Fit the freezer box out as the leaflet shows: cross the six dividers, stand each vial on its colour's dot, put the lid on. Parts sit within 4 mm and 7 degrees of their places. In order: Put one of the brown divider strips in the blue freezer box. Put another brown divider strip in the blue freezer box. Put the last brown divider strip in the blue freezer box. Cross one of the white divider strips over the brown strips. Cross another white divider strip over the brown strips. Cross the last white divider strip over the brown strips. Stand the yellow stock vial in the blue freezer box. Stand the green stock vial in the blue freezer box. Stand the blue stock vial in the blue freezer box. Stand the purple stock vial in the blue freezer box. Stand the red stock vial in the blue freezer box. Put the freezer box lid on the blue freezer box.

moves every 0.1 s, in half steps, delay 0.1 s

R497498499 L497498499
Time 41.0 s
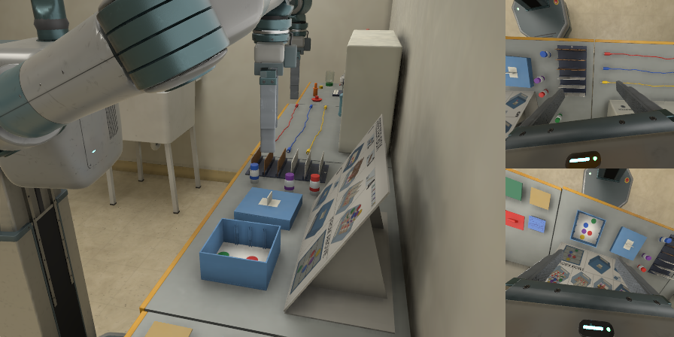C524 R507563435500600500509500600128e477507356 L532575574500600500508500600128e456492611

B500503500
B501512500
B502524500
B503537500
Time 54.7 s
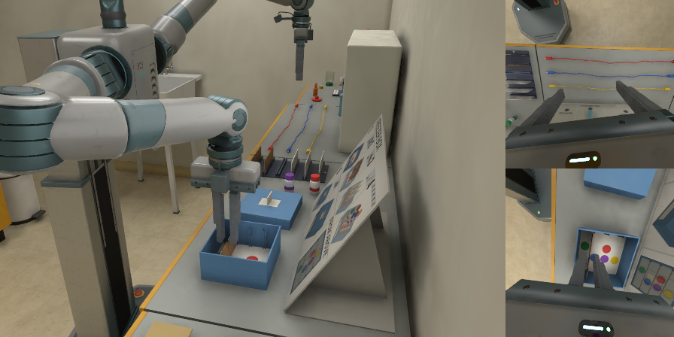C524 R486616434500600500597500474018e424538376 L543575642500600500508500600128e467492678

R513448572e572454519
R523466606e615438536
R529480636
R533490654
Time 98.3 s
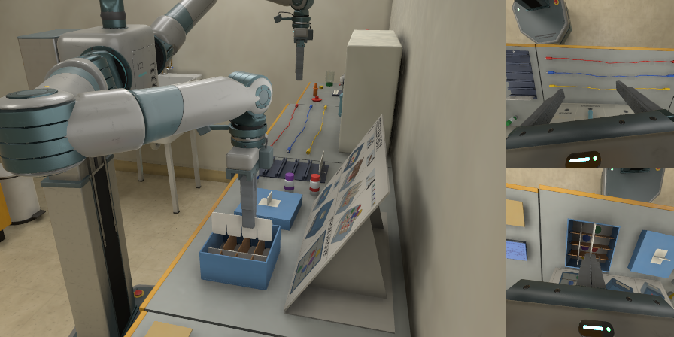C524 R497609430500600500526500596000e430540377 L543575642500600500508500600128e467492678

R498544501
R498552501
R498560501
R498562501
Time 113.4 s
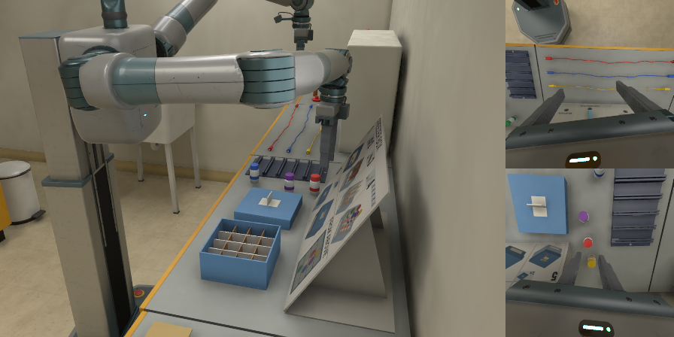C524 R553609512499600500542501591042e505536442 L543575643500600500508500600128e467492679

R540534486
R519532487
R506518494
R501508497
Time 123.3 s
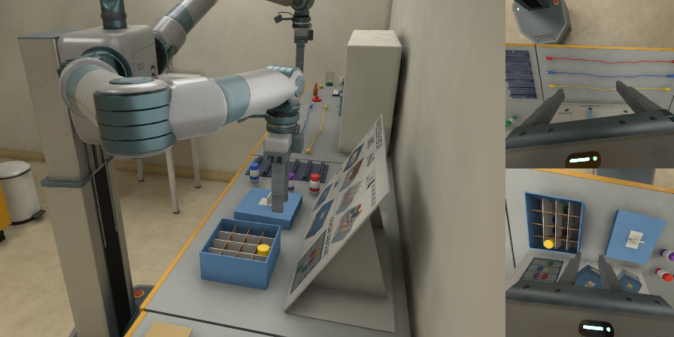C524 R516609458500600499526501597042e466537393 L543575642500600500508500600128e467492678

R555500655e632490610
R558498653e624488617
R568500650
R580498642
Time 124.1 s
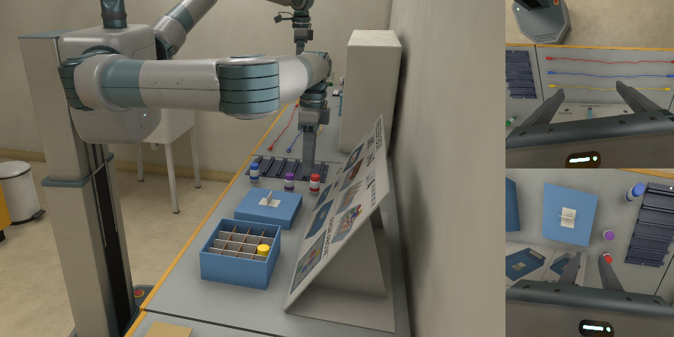C524 R540609504499600499526501596042e501536432 L543575642500600500508500600128e467492679

R648498560
R655500543
R652504529
R641512520
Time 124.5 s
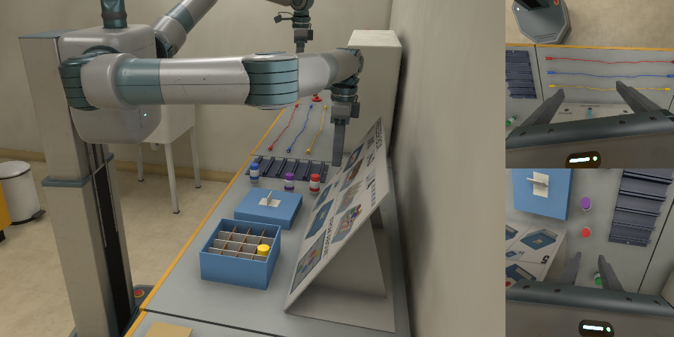C524 R563609515499600500526501597042e509539453 L543575642500600500508500600128e467492679

R610520512
R579528506
R544526499
R521520495
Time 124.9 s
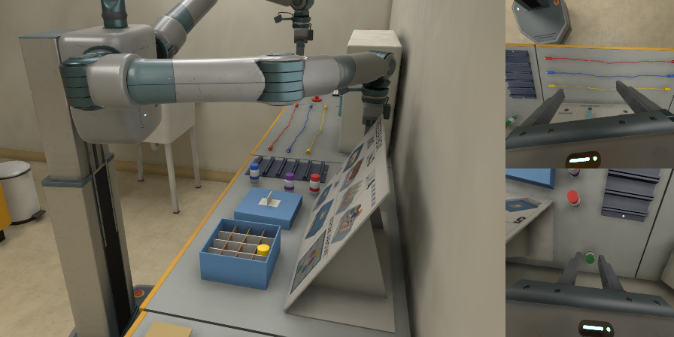C524 R581613518499600500526500596042e512542468 L543575643500600500508500600128e467492679

hold
hold
R499500496
hold
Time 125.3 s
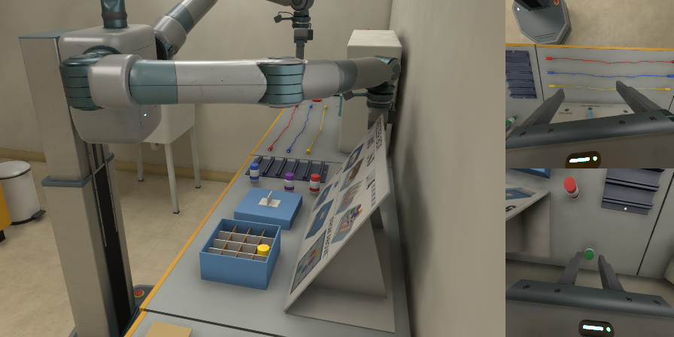C524 R583615518500600500526500597042e512543469 L543575642500600500508500600128e466492679

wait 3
R496498495
hold
R496498495
hold
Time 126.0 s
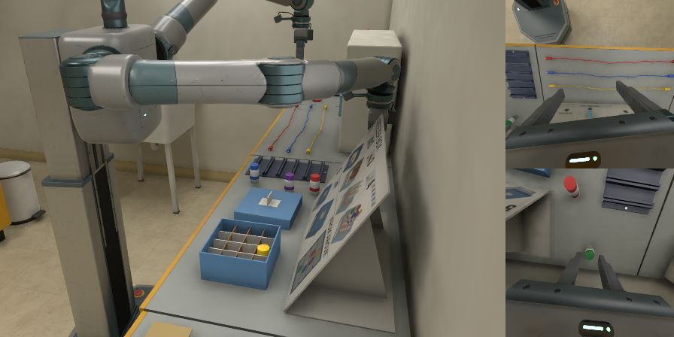C524 R583615518500600500526500597042e512543468 L543575642500600500508500600128e467492679

hold
hold
R497506499
R497514499
R497522499
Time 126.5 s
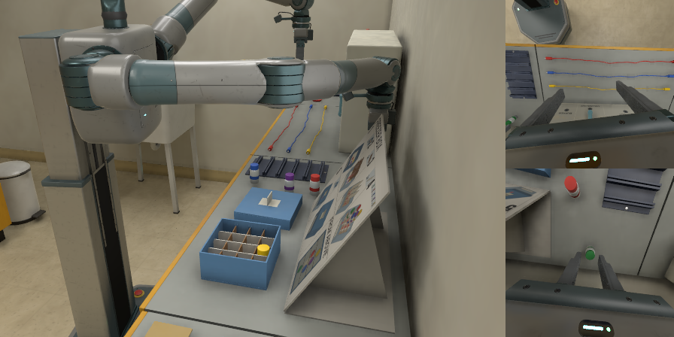C524 R583616517500600500526500597042e512544468 L543575642500600500508500600128e467492679

R497524499
R497520499
R497514497
hold
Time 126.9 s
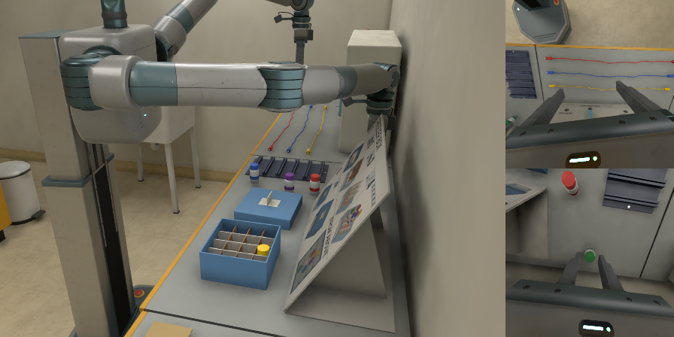C524 R583619518500600500526500597042e512546469 L543575642500600500508500600128e467492679

R497502497500500500476
hold
hold
hold
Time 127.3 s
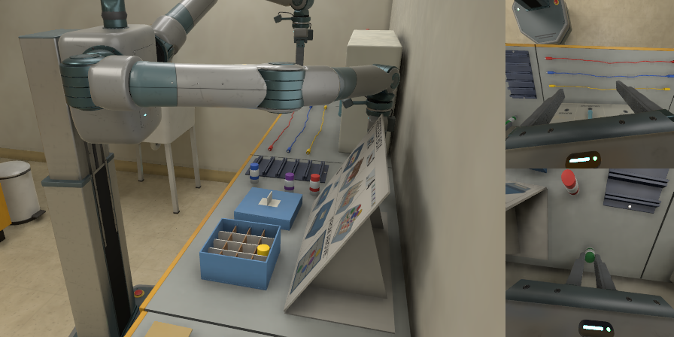C524 R583620517500600500526500597023e513546469 L543575642500600500508500600128e467492679

R497496499
R497486499502500499494
R497468499
R497436497
R493408498500500500500
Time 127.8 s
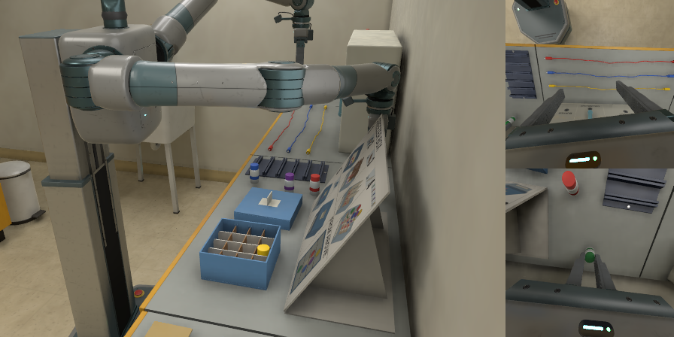C524 R583616517500600500526500597023e512544468 L543575642500600500508500600128e467492679

R484394497
R468398494
R435416489e484446444
R400438482e478454414
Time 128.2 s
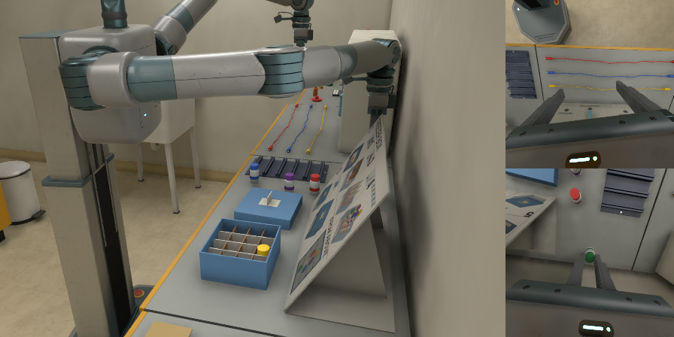C524 R579600517501600500526500597023e511535464 L543575643500600500508500600128e466492679

R368462475
R349480469
R340492461
R337498452
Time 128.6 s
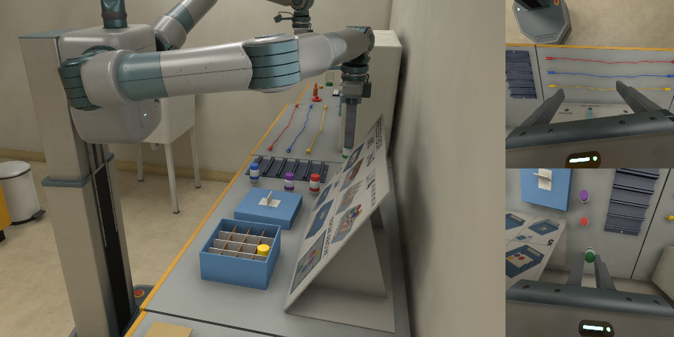C524 R558596513502600500526500597023e505530444 L543575642500600500508500600128e467492679

R340500438
R346500425e436494385
R354500412
R363500400
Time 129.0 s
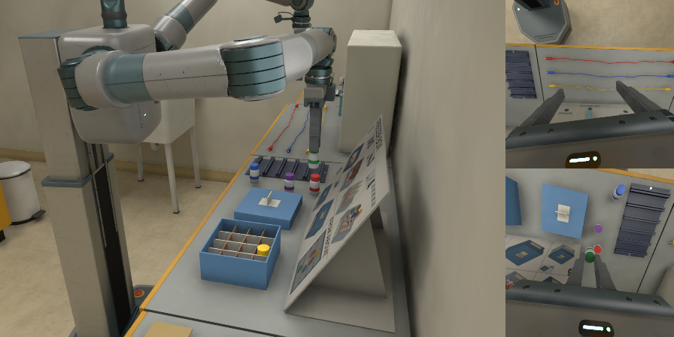C524 R532596500502600500526499597023e496529425 L543575642500600500508500600128e467492679

R371500388
R379500379
R387500372
R392500369e375512387
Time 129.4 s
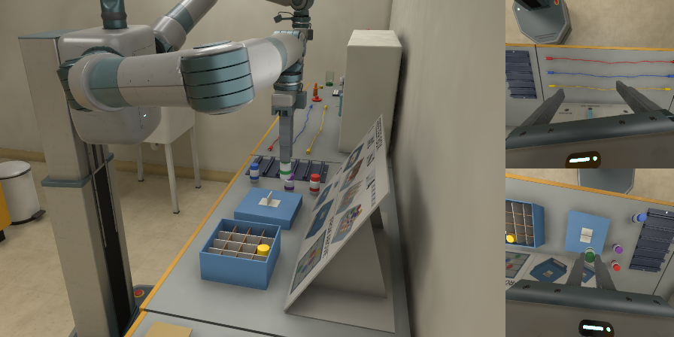C524 R515596484501600500526499597023e480530406 L543575642500600500508500600128e467492679

R395500365e365516393
R397500365e355518401
R397500365e341524405
R400502366e338528419
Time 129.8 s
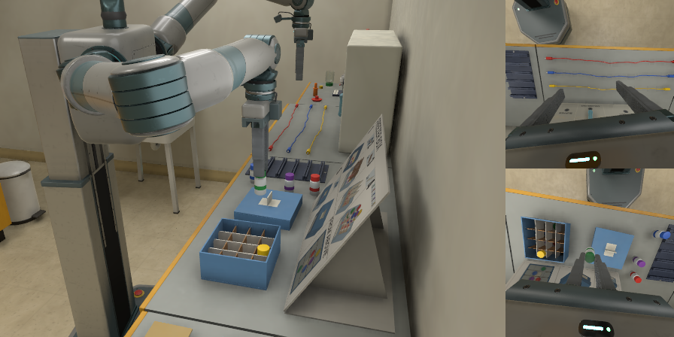C524 R500596462501600501526499597023e457533388 L543575642500600500508500600128e467492679

R404506373e338532432
R412514385e345536445
R429522408
R449528433
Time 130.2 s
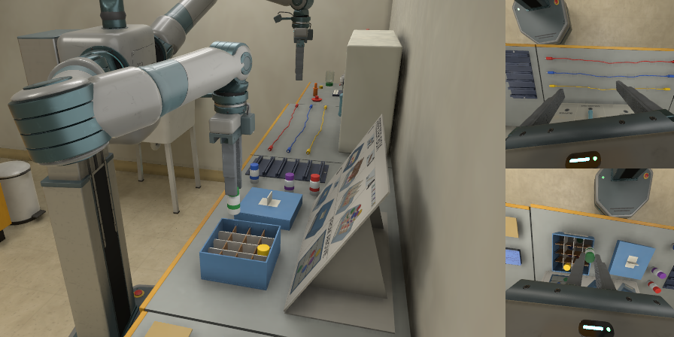C524 R486598443501600501526499597023e431538377 L542575642500600500508500600128e467492679

R470526462
R485522482
hold
hold
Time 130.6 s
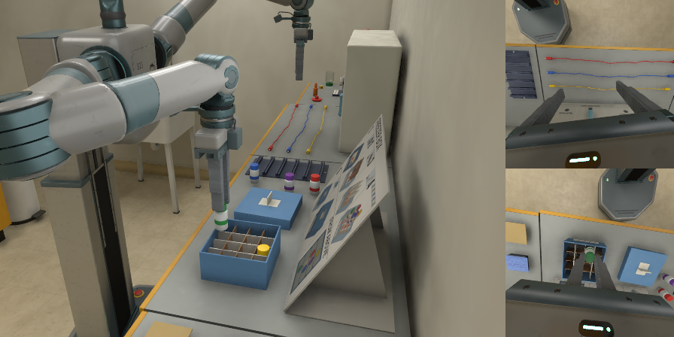C524 R482602438500600500526500597023e424541376 L543575642500600500508500600128e467492678

hold
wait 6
R499498504
hold
hold
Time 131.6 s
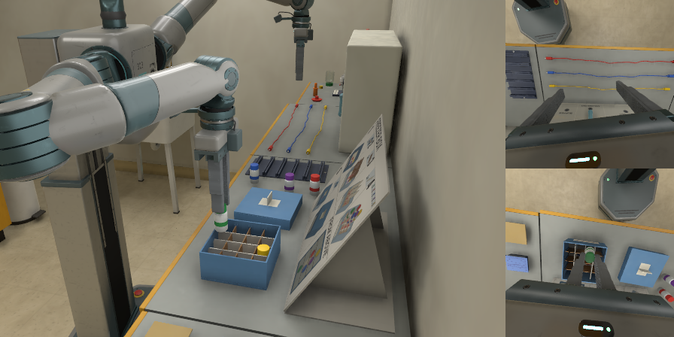C524 R482602438500600500526500597023e425541376 L543575642500600500508500600128e467492678

hold
hold
R498508501
R497520499
R497530499
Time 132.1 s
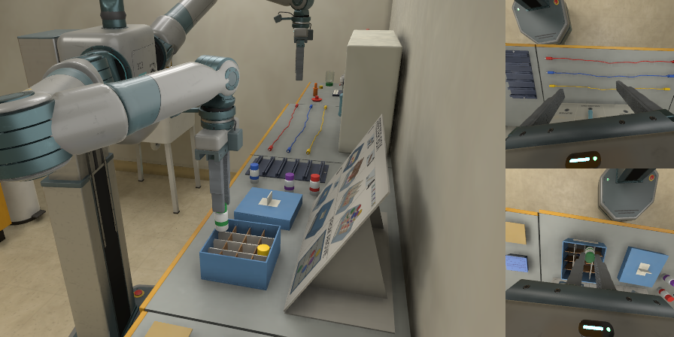C524 R483603439500600500526500597023e425541376 L543575642500600500508500600128e467492678

R497538499
R498546501
R498556501
R498560501
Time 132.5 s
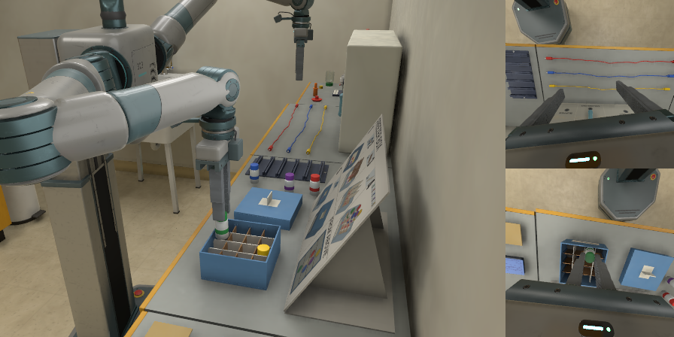C524 R482609438500600500526500597023e425543376 L543575642500600500508500600128e467492678

R498558501
R498544501
R498528501
R498514501
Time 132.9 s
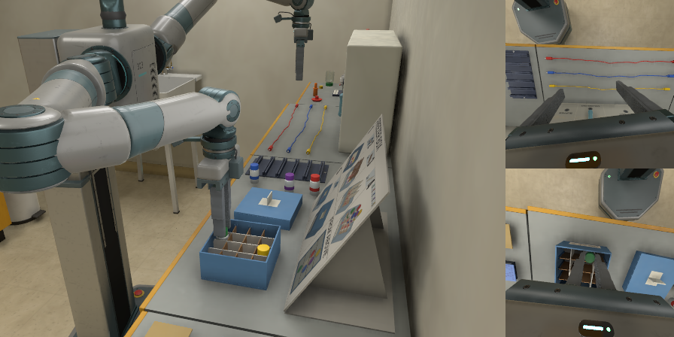C524 R482618438500600500526500597023e425545376 L543575642500600500508500600128e467492678

hold
hold
hold
hold
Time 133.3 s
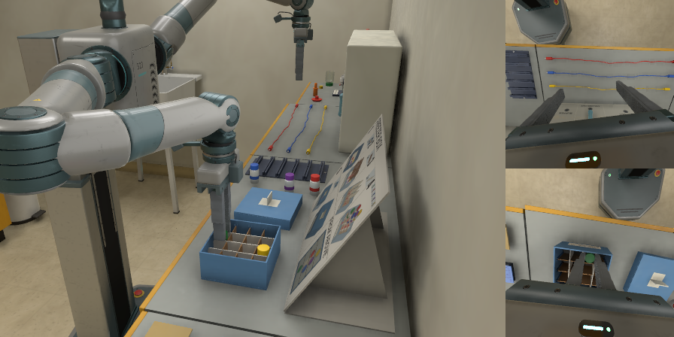C524 R483619438500600500526500597023e425545376 L543575642500600500508500600128e467492678

R498502501500500500510
R498502501500500500509
hold
hold
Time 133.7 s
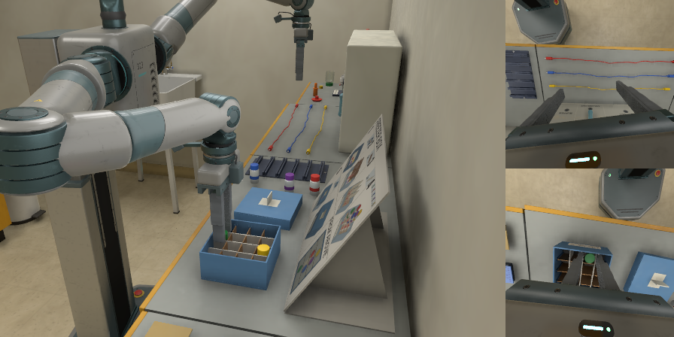C524 R483619438500600500526500597032e425546376 L543575642500600500508500600128e467492678

R498492501
R496478501
R498462507
R500448519
R508448546e550474510
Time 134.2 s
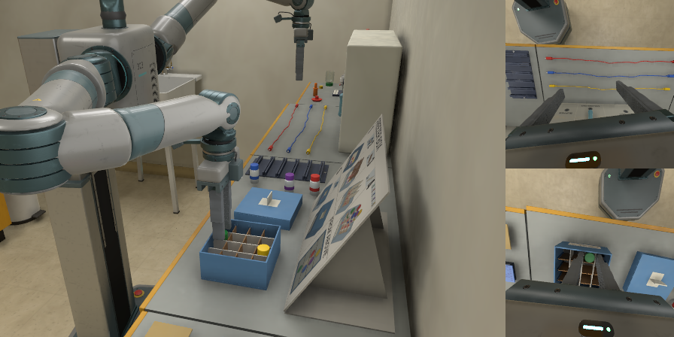C524 R482616439500600500526500597032e426544376 L543575642500600500508500600128e467492678

R515456584
R523470619500500500510
R527484643
R530492657e682474578
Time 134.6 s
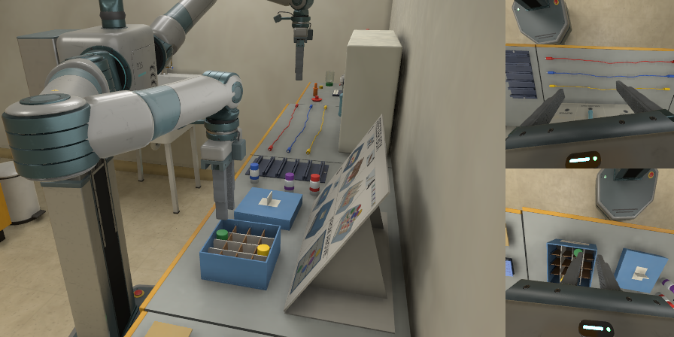C524 R485609452500600500526500597042e444540381 L543575642500600500508500600128e467492678

R530496661
R528498664
R528498664
R528500664e659486639
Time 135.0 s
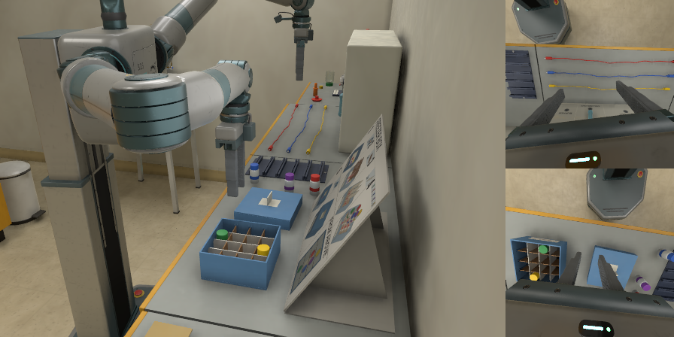C524 R490609477500600499526501596042e473537398 L543575642500600500508500600128e467492678

R528500664e645490646
R530500663e629488656
R530500661
R528504658
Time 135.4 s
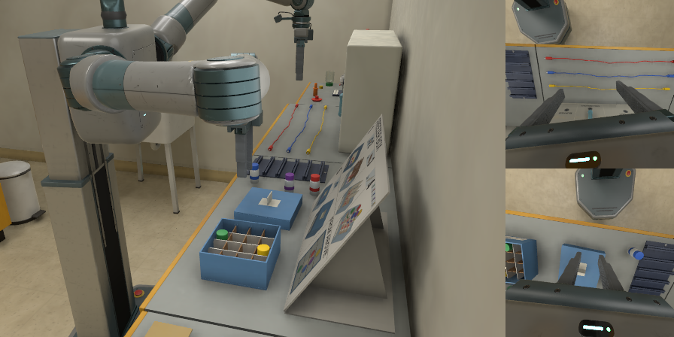C524 R495609507500600499526501596042e495534423 L543575642500600500508500600128e467492679

R527508649
R522518628
R517526596
R511528560
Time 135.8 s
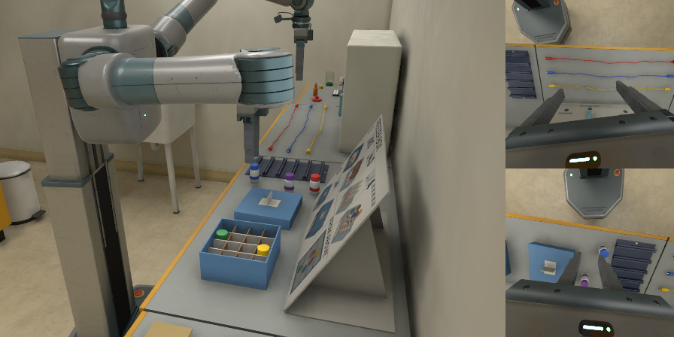C524 R499611527500600499526501596042e507536445 L543575643500600500508500600128e467492679

R504524530
R501516510
hold
hold
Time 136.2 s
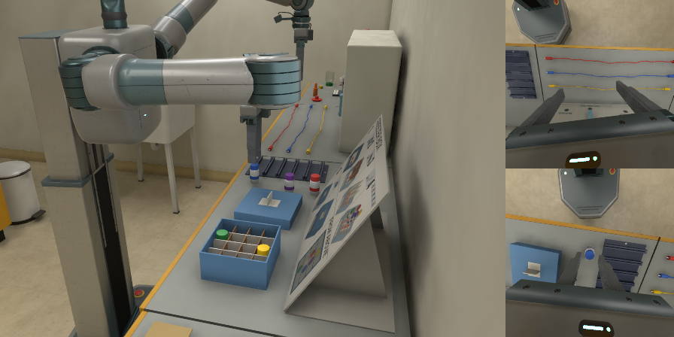C524 R500615533500600500526500596042e508539449 L543575642500600500508500600128e467492678

R497500499
Re500496500
hold
hold
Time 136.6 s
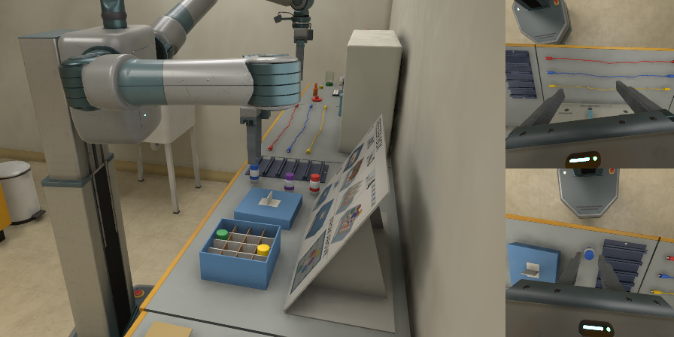C524 R500615533500600500526500596042e508539449 L543575642500600500508500600128e467492679

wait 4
R499498496
hold
R496498495
R497498497
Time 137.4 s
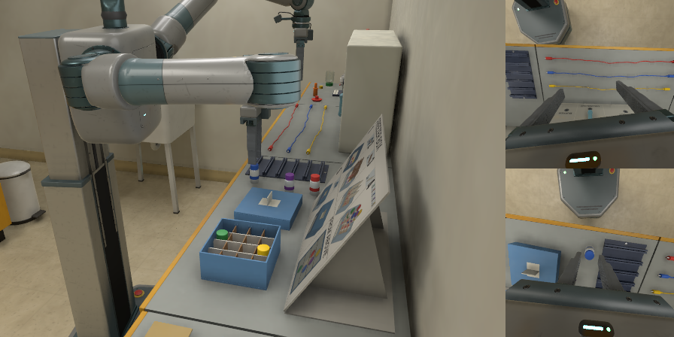C524 R500615533500600500526500596042e508538449 L543575642500600500508500600128e467492679

hold
hold
R497512499
R496526499
R496532499
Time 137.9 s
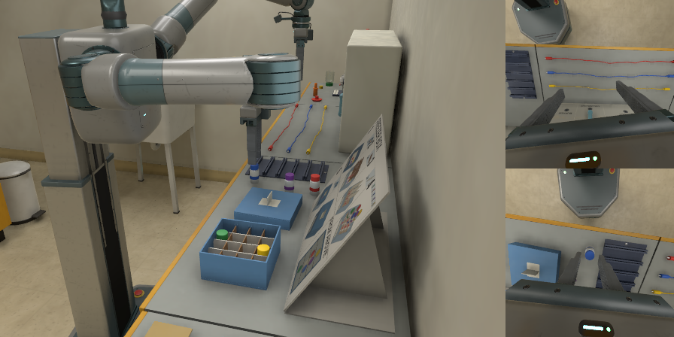C524 R500617533500600500526500596042e508539449 L543575642500600500508500600128e467492679

R496526499
R497514499
R497506499500500500476
hold
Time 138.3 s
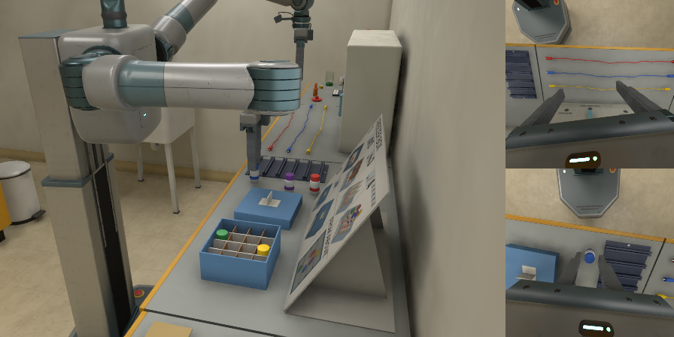C524 R500620533500600500526500596040e508542449 L543575642500600500508500600128e467492679

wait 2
R497496497
R497484497500500500494
R499466498
R499432498
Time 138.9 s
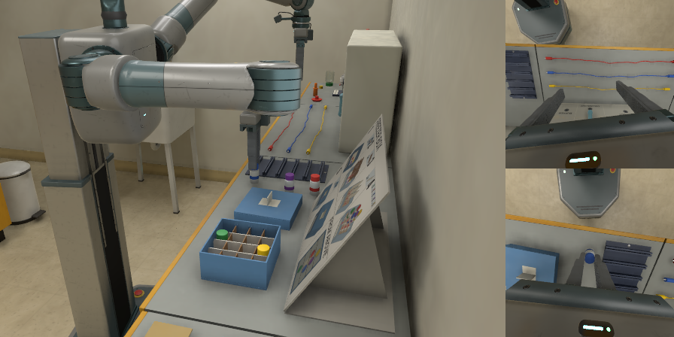C524 R500619533500600500526500596023e508541449 L543575642500600500508500600128e467492679

R499402496
R493390481
R490396461e476430462
R487420420e459448421
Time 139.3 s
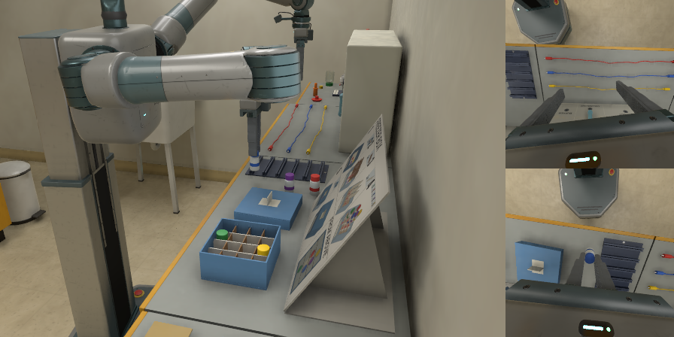C524 R500605532500600500526500596023e506531446 L543575642500600500508500600128e467492679

R483444381e441470381
R480468348e420492352
R477484332e403504339
R474494325
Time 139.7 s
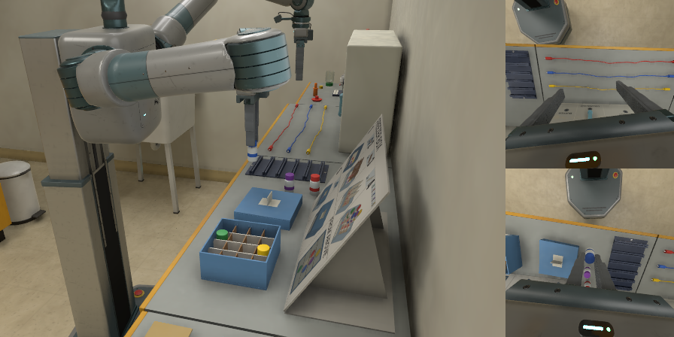C524 R498596513501600500526499597023e495527425 L543575642500600500508500600128e467492679

R474498325
R474498325
R474500325e348528363
R474500325e336528373
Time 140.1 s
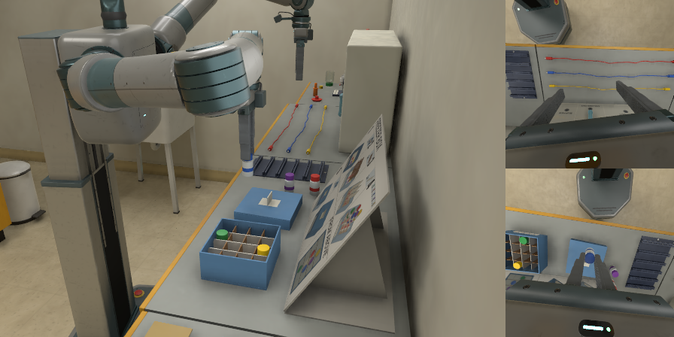C524 R495596486500600501526499597023e474531400 L543575642500600500508500600128e467492679

R476500324e329528389
R476498324e326530404
R476500324
R476504330
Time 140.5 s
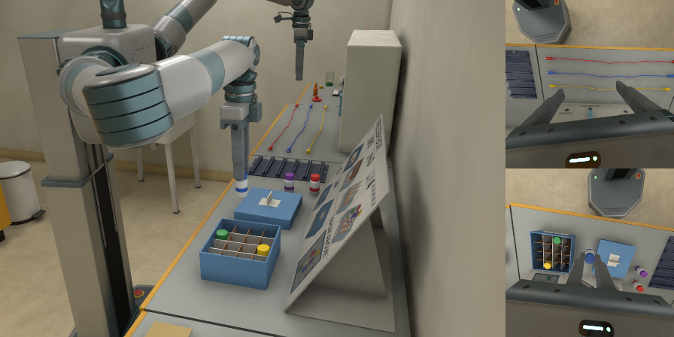C524 R491596458500600501526499597023e446536382 L543575642500600500508500600128e467492679

R477512340
R482520371
R487528403
R493528443
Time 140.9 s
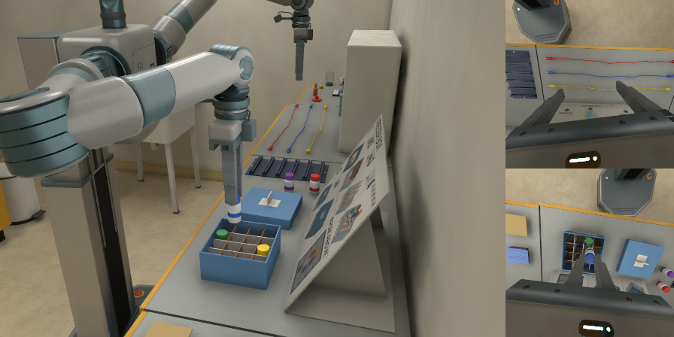C524 R488599432500600501526499597023e425541376 L542575642500600500508500600128e467492679

R496522472
R499512490
hold
hold
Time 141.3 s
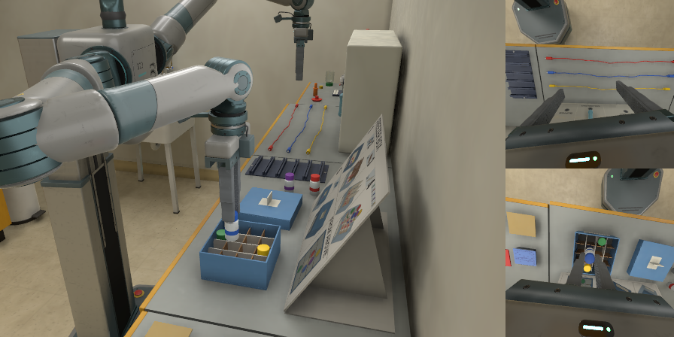C524 R488602428500600500526500596023e422542375 L543575642500600500508500600128e467492678

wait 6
R497498503
R498498505
hold
R499498503
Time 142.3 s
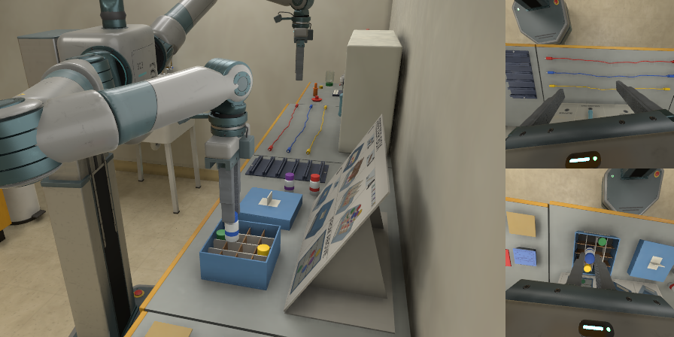C524 R488602428500600500526500596023e422542375 L543575642500600500508500600128e467492678

hold
hold
R498508501
R496518501
R496530501
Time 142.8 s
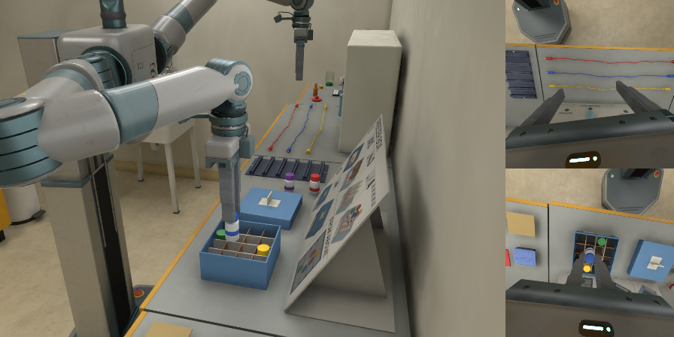C524 R488602429500600500526500596023e422543375 L543575642500600500508500600128e467492678

R496538501
R498546501
R498556501
R498560501
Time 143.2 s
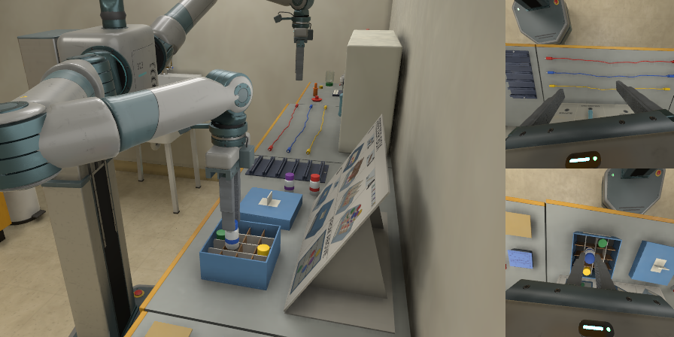C524 R488609429500600500526500596023e422544375 L543575642500600500508500600128e467492678

R498560501
R498546501
R498530501
R498514501
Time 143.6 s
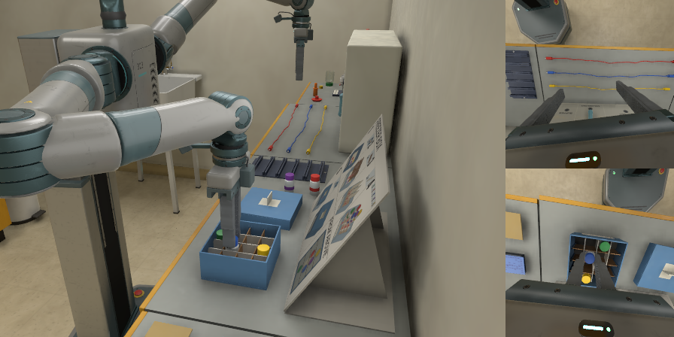C524 R488618429500600500526500596023e422546375 L543575642500600500508500600128e467492678

hold
hold
R498500501500500500510
R498500501500500500509
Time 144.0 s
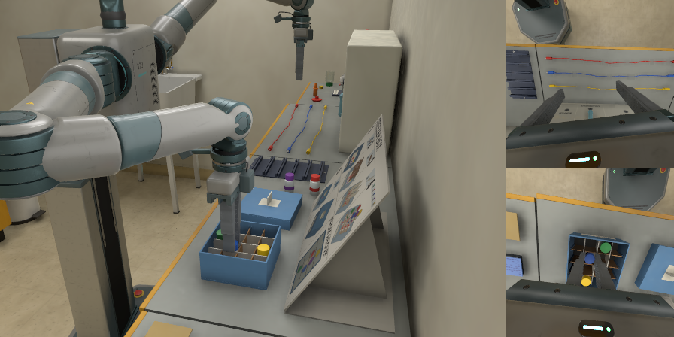C524 R488619429500600500526500596033e422547375 L543575642500600500508500600128e467492678

R498496501
R498486501
R499472503
R501456510e513484502 Le505500496
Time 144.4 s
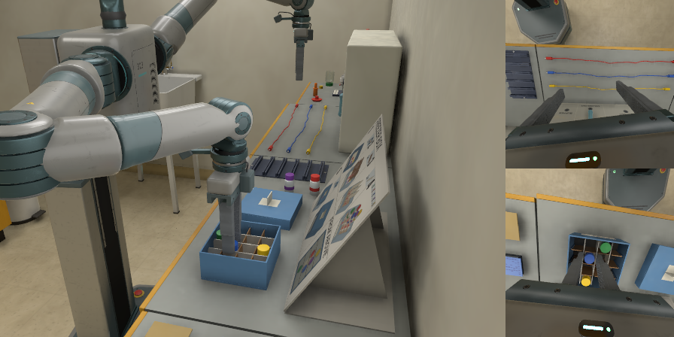C524 R488619429500600500526500596032e422546375 L543575642500600500508500600128e467492678

R507446525
R522450556
R537460587500500500510
R550476618
